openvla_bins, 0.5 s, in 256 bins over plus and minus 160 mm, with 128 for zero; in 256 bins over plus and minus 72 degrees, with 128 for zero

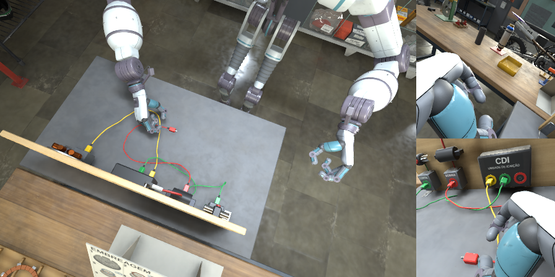R -196 -65 956, 59 46 66, -31 89 -34, 14, tips 24 34 133, 26 82 136, 9 54 93. L 384 110 791, -78 52 36, -44 -85 27, 12, tips 24 -36 134, 26 -81 135, 8 -54 93. Camera 935, 8 -33 -94

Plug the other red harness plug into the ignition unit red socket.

141 137 136 128 129 131 31 128 128 128 128 128 128 128 128 128 128 128 128 128 128 128 25 128 128 128 128 128 128 128 128 128
